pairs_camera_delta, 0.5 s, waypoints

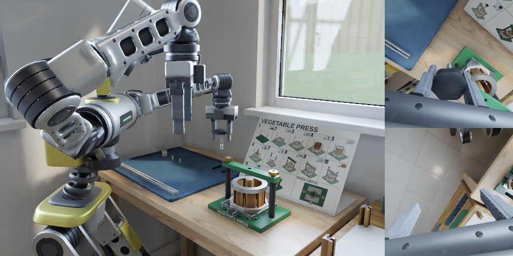R -19 -14 652, 2 98 22, 11 -22 97, 110. L 110 36 1198, 2 97 23, 90 8 -42, 46. Base. Camera 535, -2 -97 -22

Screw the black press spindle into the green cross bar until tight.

R: position x=+0 y=+0 z=+0 rotation rx=+0.1 ry=+0.0 rz=+0.0 | L: position x=+57 y=+17 z=-108 rotation rx=-0.4 ry=-27.6 rz=-6.4 grip=-10 | base forward=+0 left=+0 turn_left=+0.0
